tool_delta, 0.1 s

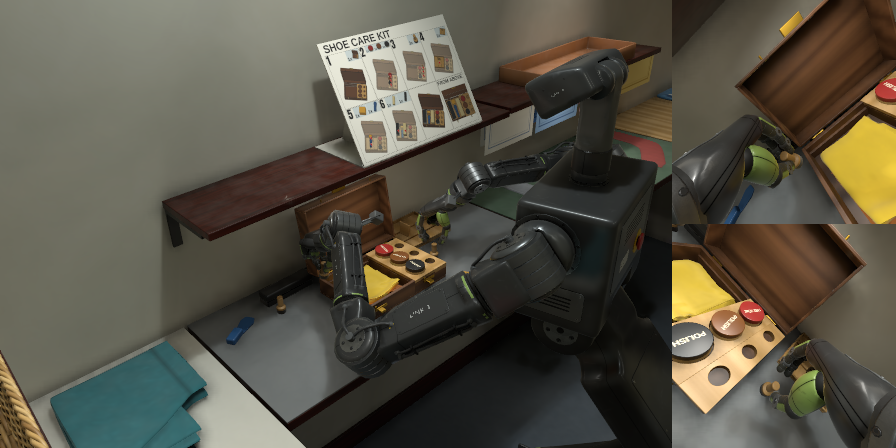R 211 852 1436, 0 100 -1, -83 0 56, 31, tips 15 24 124, 23 70 126, 6 70 125, -10 40 66, -21 39 59. L -82 802 1252, -8 98 15, 53 17 -83, 5, tips 15 -36 124, 24 -57 125, 6 -54 125, -10 -43 56, -22 -42 51. Base. Camera 913, -3 48 88, 100 6 0

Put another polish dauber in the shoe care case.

R499499502500500500501t500500500i500500500m500500500r500500499l501500500 L500500500500500500495t501489497i498507497m500503499r500501500l500500500
